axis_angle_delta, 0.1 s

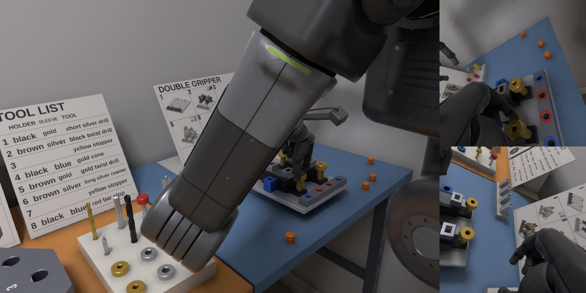R 535 -137 152, 0 0 -100, 25 97 0, 21, tips 15 22 124, 15 73 125, 6 44 74, -10 40 66, -22 39 60. L 325 -9 98, 1 -1 -100, -53 85 -1, 12, tips 13 -28 124, 17 -64 126, 7 -45 70, -10 -42 62, -21 -40 56. Base. Camera -187 456 425, 84 -42 -36, -46 -88 -4

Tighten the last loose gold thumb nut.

right position: 0.0 0.0 0.0; gripper: 2.1; thumb: 0.0 0.0 0.0; index: 0.0 0.0 0.0; middle: 0.0 0.0 0.0; ring: 0.0 0.0 0.0; little: 0.0 0.0 0.0
left position: 0.1 0.0 0.0; gripper: 0.0; thumb: -0.1 -2.3 -0.6; index: 0.4 2.0 -0.7; middle: 0.0 0.0 -0.1; little: 0.0 0.0 0.0
base: 0.0 0.0 0.0
